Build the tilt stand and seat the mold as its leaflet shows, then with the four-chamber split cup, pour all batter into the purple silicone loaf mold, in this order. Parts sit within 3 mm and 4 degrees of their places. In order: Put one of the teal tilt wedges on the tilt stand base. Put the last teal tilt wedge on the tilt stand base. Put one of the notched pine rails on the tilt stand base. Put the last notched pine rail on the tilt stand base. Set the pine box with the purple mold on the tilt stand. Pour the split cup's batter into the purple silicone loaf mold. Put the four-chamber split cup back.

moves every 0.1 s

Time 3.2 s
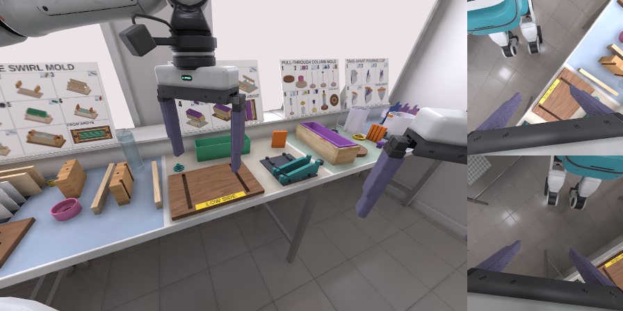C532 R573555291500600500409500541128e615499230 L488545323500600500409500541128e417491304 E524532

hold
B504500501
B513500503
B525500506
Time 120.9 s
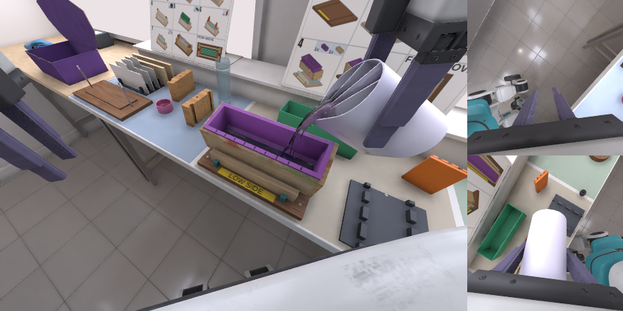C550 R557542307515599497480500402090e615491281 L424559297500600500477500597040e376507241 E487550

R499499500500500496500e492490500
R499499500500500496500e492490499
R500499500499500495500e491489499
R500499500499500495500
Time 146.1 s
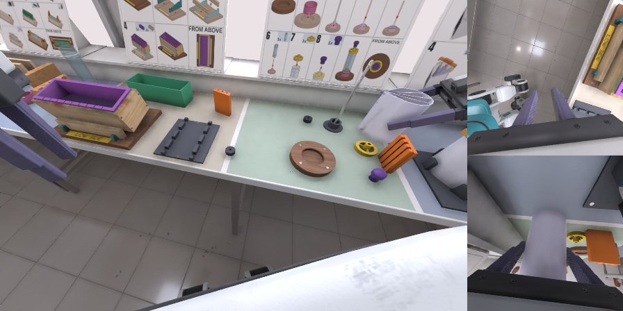C550 R620575358424559527466500406114e632529276 L424559297500600500477500597040e376507241 E487550

hold
hold
hold
hold
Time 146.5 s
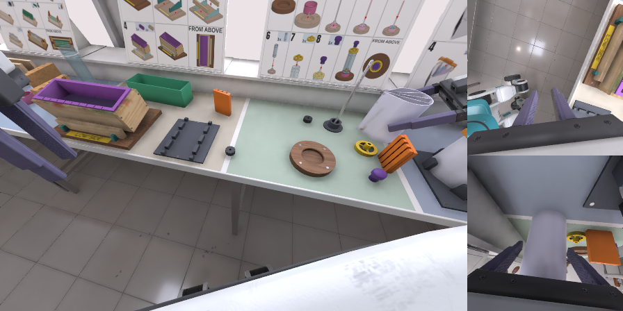C550 R620575358424559527466500406116e632529276 L424559297500600500477500597040e376507241 E487550

hold
hold
hold
hold
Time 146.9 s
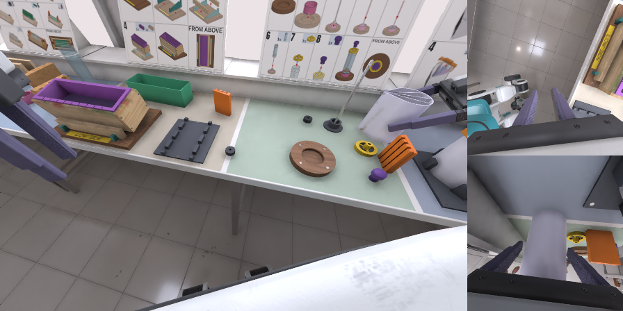C550 R620575358424559527466500406116e632529276 L424559297500600500477500597040e376507241 E487550

R500495500
R500490500
R500481500
R500473500
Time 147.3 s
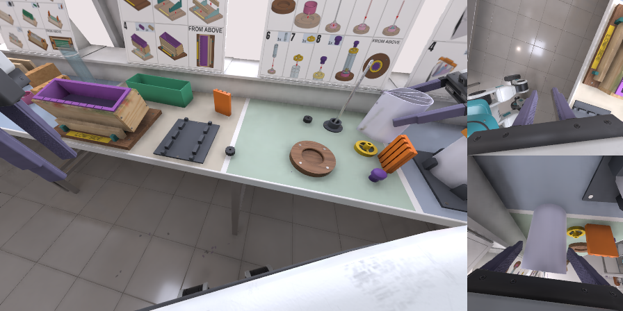C550 R620569358424559527466500406116e632528276 L424559297500600500477500597040e376507241 E487550

R500466500
R500462500
R500460500
R499461500
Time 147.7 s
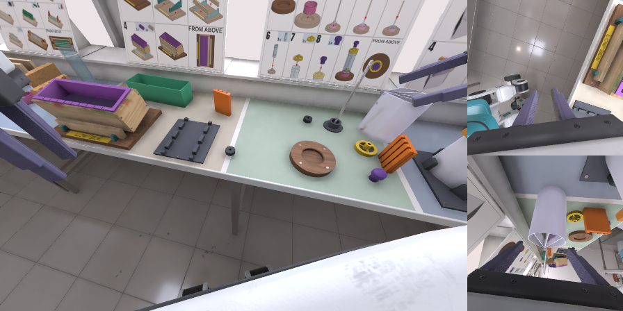C550 R620552358424559528466500406116e631524277 L424559297500600500477500597040e376507241 E487550

R499465500
R499470500
R500478500
R500487500
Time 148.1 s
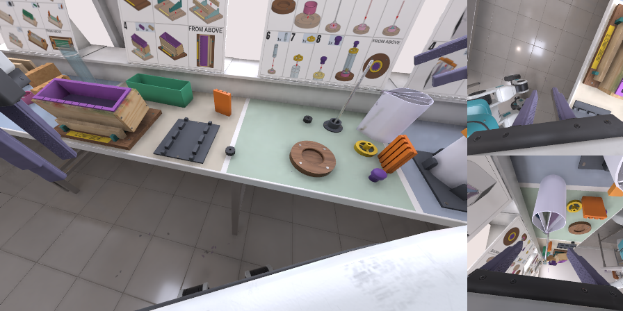C550 R620540358424559527466500406116e628518281 L424559297500600500477500597040e376507241 E487550

R499494500
hold
hold
hold
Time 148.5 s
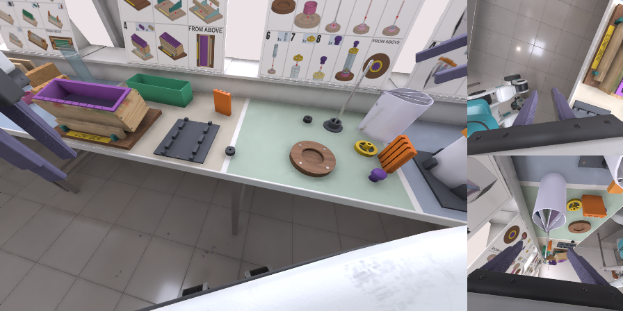C550 R620539358424559527466500406116e628518281 L424559297500600500477500597040e376507241 E487550

hold
hold
hold
hold
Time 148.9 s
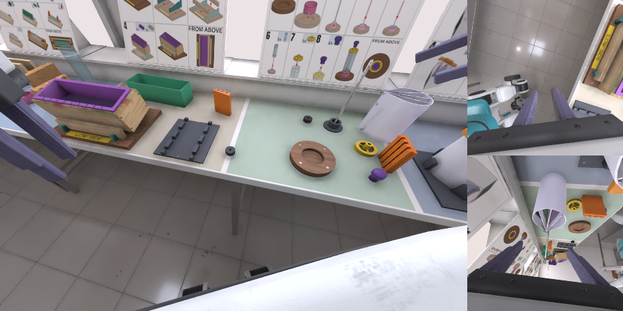C550 R620539358424559527466500406116e628518281 L424559297500600500477500597040e376507241 E487550

hold
hold
hold
hold
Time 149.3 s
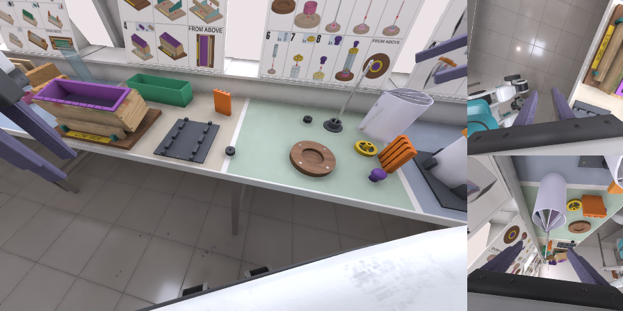C550 R620539358424559527466500406116e628518281 L424559297500600500477500597040e376507241 E487550

hold
hold
hold
hold
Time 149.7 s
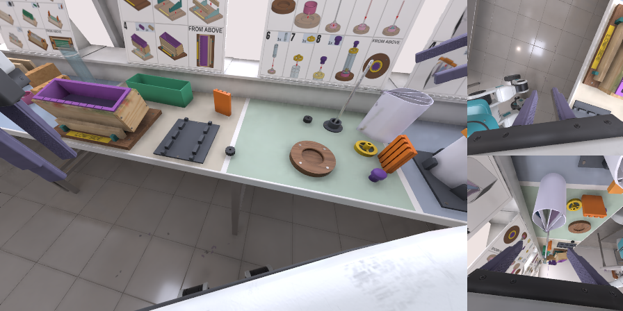C550 R620539358424559527466500406116e628518281 L424559297500600500477500597040e376507241 E487550

hold
hold
hold
hold
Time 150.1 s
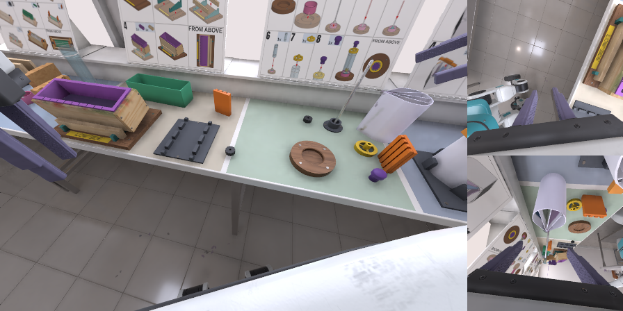C550 R620539358424559527466500406116e628518281 L424559297500600500477500597040e376507241 E487550

done
